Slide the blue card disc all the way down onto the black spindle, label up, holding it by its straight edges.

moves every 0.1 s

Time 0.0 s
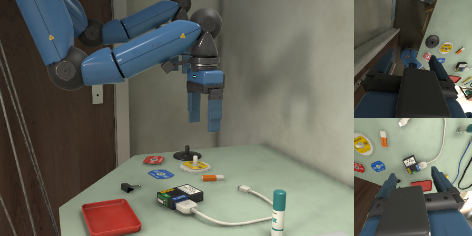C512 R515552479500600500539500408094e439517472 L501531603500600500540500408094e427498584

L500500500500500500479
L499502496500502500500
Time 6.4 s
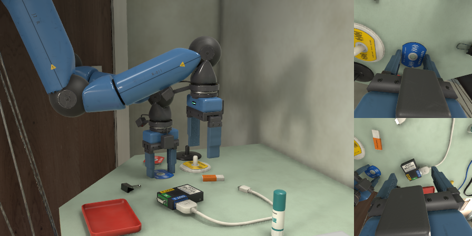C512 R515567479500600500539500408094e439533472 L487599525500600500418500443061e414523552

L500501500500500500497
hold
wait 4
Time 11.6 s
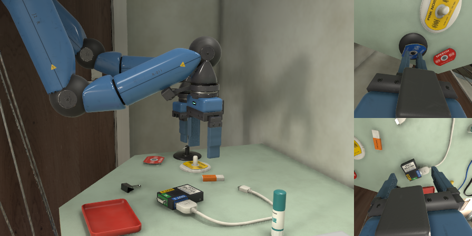C512 R515567479500600500539500408094e439533472 L508585568500600500418499443020e429514569

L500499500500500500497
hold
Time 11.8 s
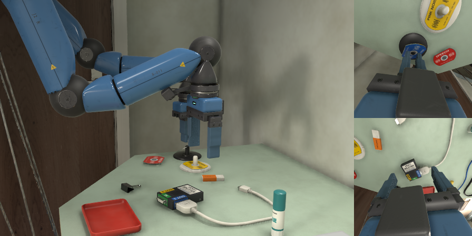C512 R515567479500600500539500408094e439533472 L508585568499600500418499443017e429514569

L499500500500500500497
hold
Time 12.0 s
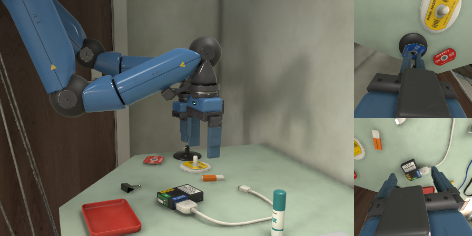C512 R515567479500600500539500408094e439533472 L508585568499600500418499443014e429514569

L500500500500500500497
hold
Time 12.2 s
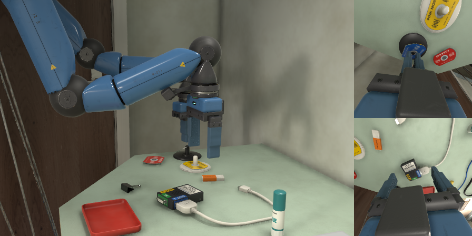C512 R515567479500600500539500408094e439533472 L507586568499600500418499443011e429514569

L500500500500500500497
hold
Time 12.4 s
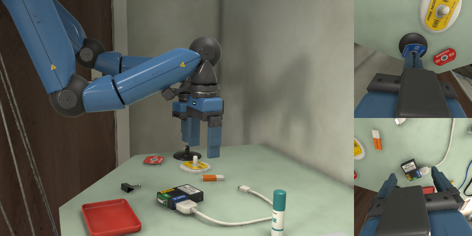C512 R515567479500600500539500408094e439533472 L508586568499600500418499443006e429514569

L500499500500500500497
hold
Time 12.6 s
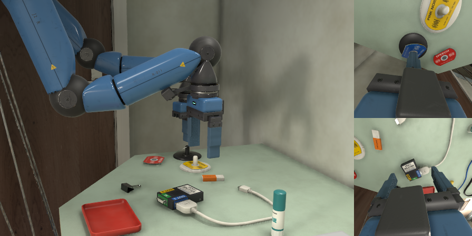C512 R515567479500600500539500408094e439533472 L508586568499600500418499443000e429514569

L500499500500500499540
L499500500499501497540
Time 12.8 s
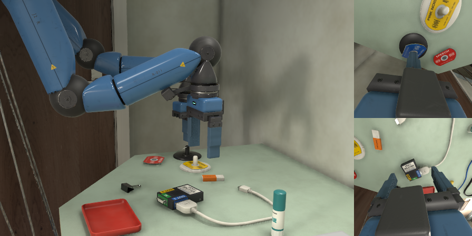C512 R515567479500600500539500408094e439533472 L508585568500600500418500443000e429514569

L498500500497502494540
L498501501494503490540
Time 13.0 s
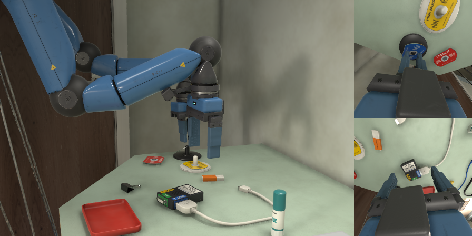C512 R515567479500600500539500408094e439533472 L507585568506600496417503445028e425517569

L497501501492504487540
L497501502492505485539
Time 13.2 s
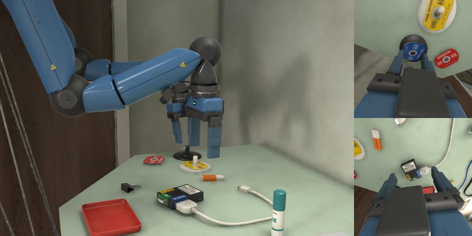C512 R515567479500600500539500408094e439533472 L507586569517598490415509447056e419522571

L498502502492505484500
L498503501491505484500
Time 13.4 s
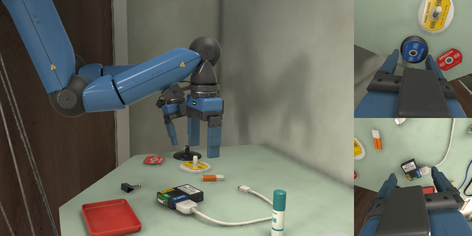C512 R515567479500600500539500408094e439533472 L506586569525596485415514449074e412526572

L499504500491505485500
L500504500493504488500
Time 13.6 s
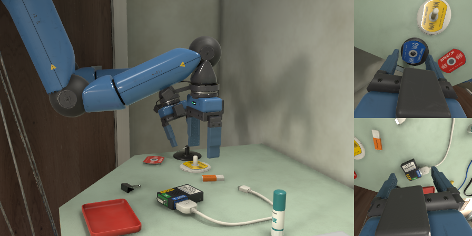C512 R515567479500600500539500408094e439533472 L506587569537590476415522452074e406529573

L500503500496502492500
L500501500498501495500
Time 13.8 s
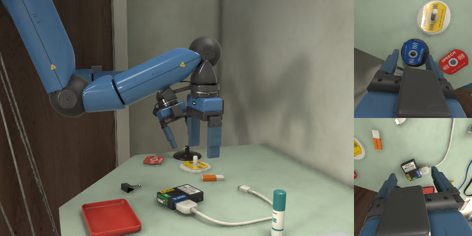C512 R515567479500600500539500408094e439533472 L506588569541587474416525452074e403530574

hold
hold
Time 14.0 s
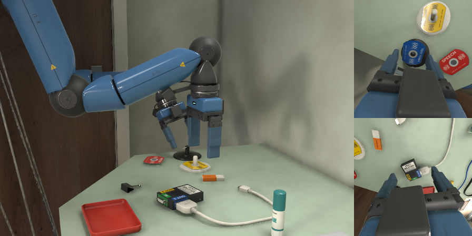C512 R515567479500600500539500408094e439533472 L506588569542587473416526453074e402530574

L501504498
L502507497500501501500
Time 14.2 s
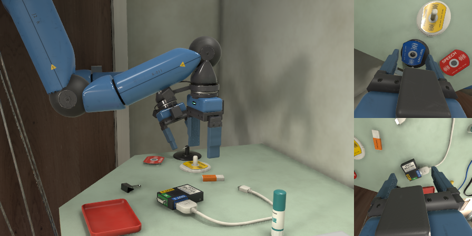C512 R515567479500600500539500408094e439533472 L506589569542587473416526453074e403530574

L503507498
L504506498
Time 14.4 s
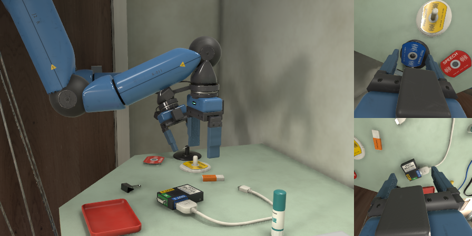C512 R515567479500600500539500408094e439533472 L507590568541587473415526453074e404530574

hold
L500501499
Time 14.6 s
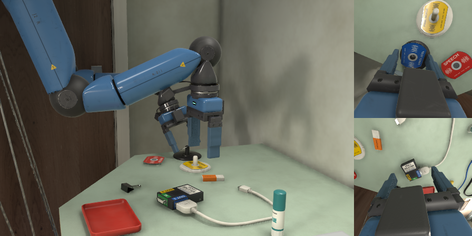C512 R515567479500600500539500408094e439533472 L508591568541587473415525453074e405529574

hold
hold
L499500500500500500497
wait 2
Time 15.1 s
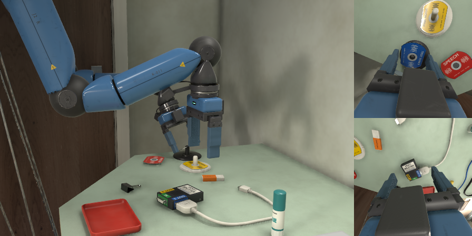C512 R515567479500600500539500408094e439533472 L507591568541587473415525453074e405530574

hold
hold
